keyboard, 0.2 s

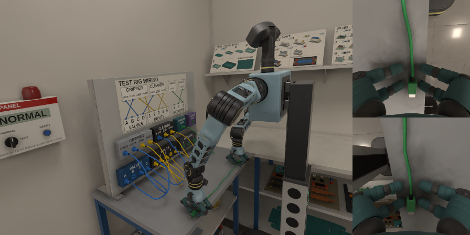R 346 609 1127, 0 100 0, -76 0 65, 24, tips 19 -20 109, 19 20 109, -19 20 109, -19 -20 109. L 43 610 724, 0 100 0, 75 0 -66, 24, tips 19 20 109, 19 -21 109, -19 -20 109, -19 20 109. Base. Camera 602, -2 23 97, 100 8 0

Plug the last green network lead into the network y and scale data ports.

R> f1 e1
